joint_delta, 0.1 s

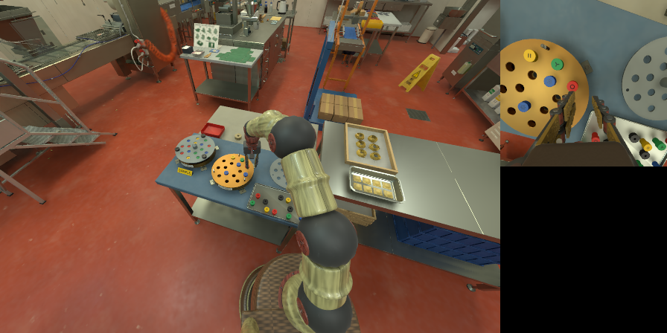R joints -14 31 26 73 0 48 14, 691 166 965, 1 0 -100, 0 -100 0, 36. Torso joints 277. Camera 57 194 1761, 61 -2 -79, -2 -100 0

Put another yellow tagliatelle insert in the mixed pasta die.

R523441527566495472411500
